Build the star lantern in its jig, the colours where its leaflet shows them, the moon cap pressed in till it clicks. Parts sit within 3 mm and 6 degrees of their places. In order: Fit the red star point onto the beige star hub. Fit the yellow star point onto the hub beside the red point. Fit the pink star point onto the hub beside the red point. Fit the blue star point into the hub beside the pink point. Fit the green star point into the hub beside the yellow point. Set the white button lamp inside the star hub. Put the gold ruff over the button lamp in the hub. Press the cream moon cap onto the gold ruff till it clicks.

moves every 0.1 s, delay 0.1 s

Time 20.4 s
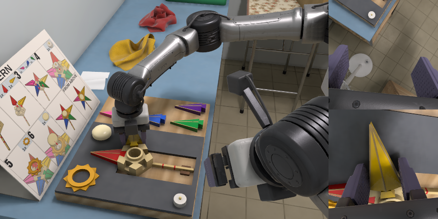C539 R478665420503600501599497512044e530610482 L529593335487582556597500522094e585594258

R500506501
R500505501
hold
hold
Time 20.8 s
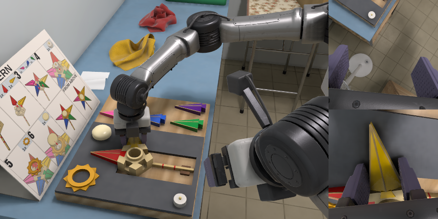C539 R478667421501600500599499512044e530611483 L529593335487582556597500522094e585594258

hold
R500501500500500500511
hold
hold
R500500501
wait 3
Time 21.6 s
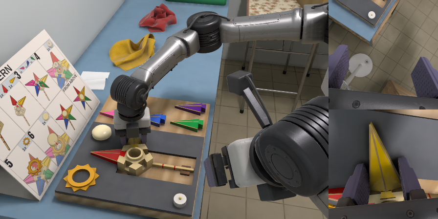C539 R478667421501600500599499512044e530611483 L529593335487582556597500522094e585594258

hold
hold
hold
R500496499
R500489499
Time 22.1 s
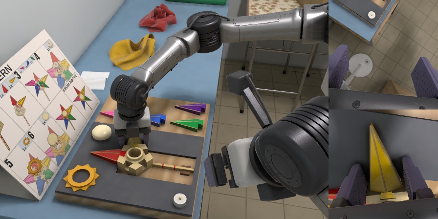C539 R478667421501600500599499512055e530611483 L529593335487582556597500522094e585594258

R500481500500500500507
R499475503500498500500
R497477508500492500500
R493487515500483500500
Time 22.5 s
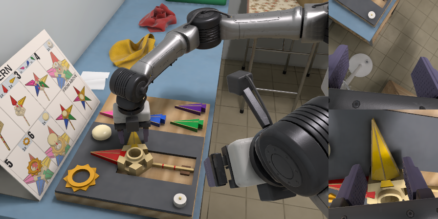C539 R478659421501600500599499514057e530606485 L529593335487582556597500522094e585594258

R489496523500475500500
R487500530500468500500
R486500533500464500500
R485500535500462500500
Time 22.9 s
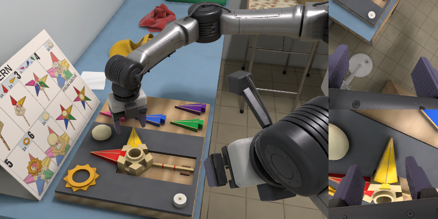C539 R474657429500600500590499544062e530605488 L529593335487582556597500522094e585594258

R484500534500462500500
R484500535500462500500
R485501532499464500500
R487504530499467500500
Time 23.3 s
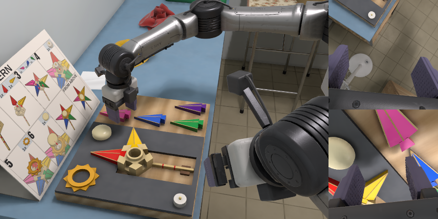C539 R467657445501600500549499587062e532604494 L529593335487582556597500522094e585594258

R490506523500473501500
R494505515500483501500
R497503507500491500500
hold
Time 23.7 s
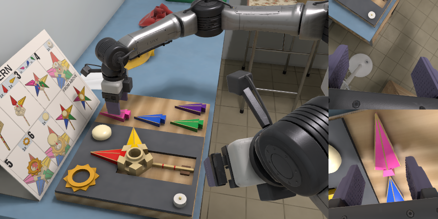C539 R463659453500600500519500598062e533605496 L529593335487582556597500522094e585594258

hold
R500500500
hold
R500503500500501500496
R500508500500503501500
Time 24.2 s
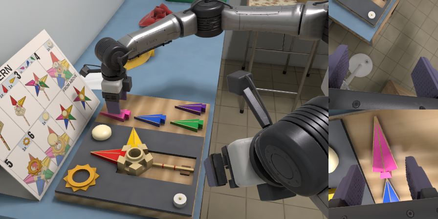C539 R463659454500600500517500599062e533605496 L529593335487582556597500522094e585594258

R501516499501503501500
R501522500501502500500
R500522500
R500515500
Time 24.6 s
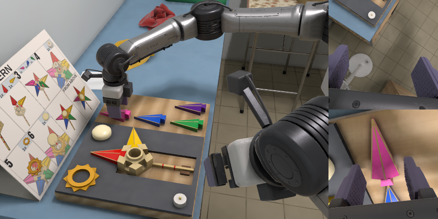C539 R463665454500600501520500598058e533608495 L529593335487582556597500522094e585594258

R500508500
hold
hold
R500500499500500500460
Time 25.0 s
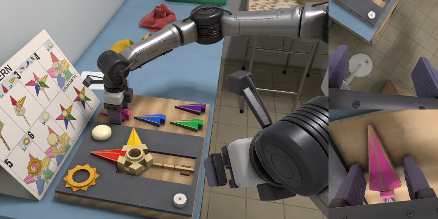C539 R463669454500600501520499598058e533610494 L529593335487582556597500522094e585594258

R500500499500500500460
R500500500500500500460
hold
hold
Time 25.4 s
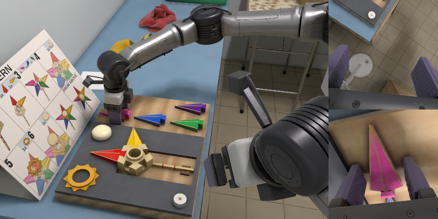C539 R463669454500600501520499598058e533610494 L529593335487582556597500522094e585594258

R500499500500500500460
R500500500500500500490
R500500500500500500490
R500500500500500500490
hold
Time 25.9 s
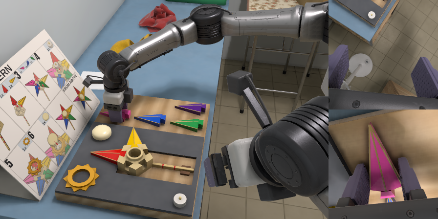C539 R463669454500600501520499598044e533610494 L529593335487582556597500522094e585594258

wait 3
R500493500
R500484499
R500473497500499500500
R500469493500496500500
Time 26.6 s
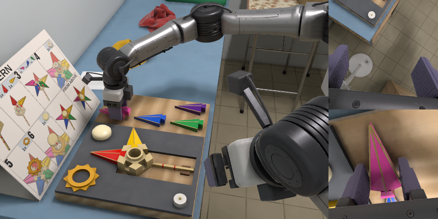C539 R463665454500600501520500598044e533608495 L529593335487582556597500522094e585594258

R502476481501489500500
R505487467502481500500
R507496453503474500500
R507499447504470500500
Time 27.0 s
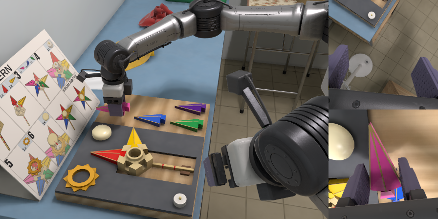C539 R465657444499600502501498600044e531603492 L529593335487582556597500522094e585594258

R507500443504468500500
R507500442504467501500
R507500443503467502500
R507501443503468502500
